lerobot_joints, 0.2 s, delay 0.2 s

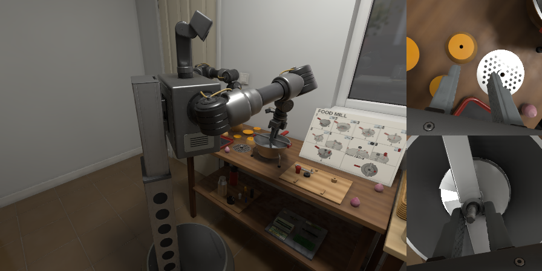R joints 103 -4 -116 76 -58 24 -121, 543 37 132, -7 15 -99, 90 43 0, 25. L joints 99 56 -98 124 -67 -6 -63, 498 281 174, 29 -25 -93, -64 -76 0, 34. Torso joints 710. Base. Camera -154 -835 623, 28 87 -41, 95 -32 -2
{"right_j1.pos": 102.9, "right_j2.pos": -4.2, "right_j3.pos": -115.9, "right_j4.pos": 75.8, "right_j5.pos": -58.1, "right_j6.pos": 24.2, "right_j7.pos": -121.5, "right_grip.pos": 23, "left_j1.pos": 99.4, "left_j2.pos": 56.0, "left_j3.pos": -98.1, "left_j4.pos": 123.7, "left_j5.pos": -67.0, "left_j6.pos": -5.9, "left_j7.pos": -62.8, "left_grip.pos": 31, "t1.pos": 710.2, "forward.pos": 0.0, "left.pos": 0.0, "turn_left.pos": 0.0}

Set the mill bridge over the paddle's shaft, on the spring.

{"right_j1.pos": 101.7, "right_j2.pos": -4.6, "right_j3.pos": -116.5, "right_j4.pos": 74.8, "right_j5.pos": -57.4, "right_j6.pos": 23.7, "right_j7.pos": -122.0, "right_grip.pos": 11, "left_j1.pos": 99.3, "left_j2.pos": 55.9, "left_j3.pos": -98.1, "left_j4.pos": 123.3, "left_j5.pos": -66.9, "left_j6.pos": -5.8, "left_j7.pos": -63.2, "left_grip.pos": 31, "t1.pos": 710.0, "forward.pos": 0.0, "left.pos": 0.0, "turn_left.pos": 0.0}
